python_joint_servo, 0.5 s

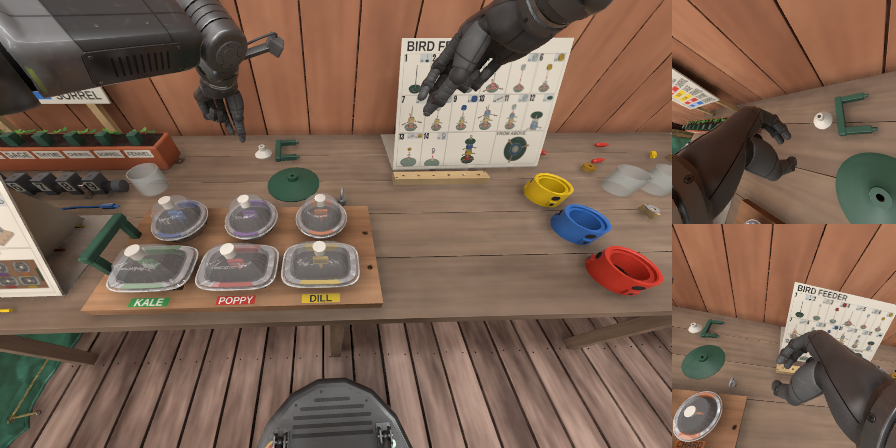R joints 133 50 -86 106 88 -82 82, 528 -164 253, 10 38 -92, 96 -27 0, 26, tips 15 26 124, 24 67 125, 6 67 126, -10 41 66, -22 39 59. L joints 131 22 -118 69 85 -78 79, 682 199 124, -1 2 -100, -83 -56 0, 28, tips 15 -26 124, 23 -68 125, 6 -69 125, -10 -40 66, -22 -39 60. Torso joints 162. Base. Camera 176 -5 394, 63 -3 -77, -4 -100 1
right.servo_j([2.326, 0.878, -1.496, 1.857, 1.528, -1.423, 1.433])
right.gripper.move(0.026)
right.move_thumb(0.015, 0.026, 0.124)
right.move_index(0.024, 0.067, 0.125)
right.move_middle(0.006, 0.067, 0.126)
right.move_ring(-0.010, 0.041, 0.066)
right.move_little(-0.022, 0.039, 0.059)
left.servo_j([2.279, 0.380, -2.068, 1.207, 1.476, -1.353, 1.371])
left.gripper.move(0.028)
left.move_thumb(0.015, -0.026, 0.124)
left.move_index(0.023, -0.068, 0.125)
left.move_middle(0.006, -0.069, 0.125)
left.move_ring(-0.010, -0.040, 0.066)
left.move_little(-0.022, -0.039, 0.060)
torso.move(0.162)
base.move(0.000, 0.000, 0.000)

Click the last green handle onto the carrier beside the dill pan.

right.servo_j([2.323, 0.879, -1.497, 1.858, 1.527, -1.420, 1.433])
right.move_middle(0.006, 0.068, 0.126)
right.move_ring(-0.010, 0.041, 0.067)
right.move_little(-0.021, 0.039, 0.059)
left.servo_j([2.140, 0.226, -1.937, 0.910, 1.518, -1.164, 0.922])
left.move_thumb(0.015, -0.025, 0.124)
left.move_little(-0.021, -0.039, 0.060)
torso.move(0.163)
